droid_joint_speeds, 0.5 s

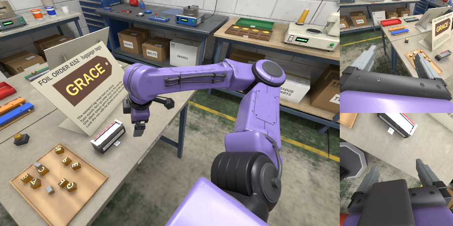R joints 132 77 64 135 -59 -101 34, 428 -264 1049, 36 -1 -93, 75 -59 29, 94. L joints 148 114 77 141 -67 -77 -149, 421 336 1236, 89 -29 -34, -35 -93 -12, 94. Torso joints 739. Base. Head -50 46. Camera 103 -62 1457, 45 -54 -71, -77 -64 0

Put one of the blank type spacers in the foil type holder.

[0.00, 0.01, 0.00, 0.00, 0.00, 0.00, 0.00, 0.00, 0.00, 0.00, 0.00, 0.00, 0.00, 0.00, 0.00, 0.00, 0.000, 0.029, 0.004, 0.517, 0.00, 0.00]
